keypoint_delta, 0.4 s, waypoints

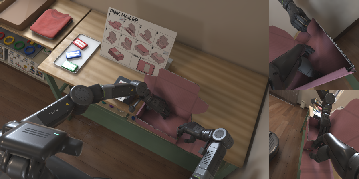R 251 1133 444, -25 97 1, -65 -18 74, 20, tips 15 29 125, 21 64 125, 4 65 125, -12 65 122, -28 67 109. L 133 1167 595, 10 99 14, -88 2 48, 84, tips 15 4 124, 21 -95 126, 4 -95 126, -12 -97 121, -27 -96 107. Base. Camera 1924, 1 84 54, 100 -1 0

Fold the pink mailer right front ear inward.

R483478517503501497497500504t500499501i500501500m500500500r500500500l500500500 L497513500513500494486502509t500486501i500505500m500502500l500498500 B500500500
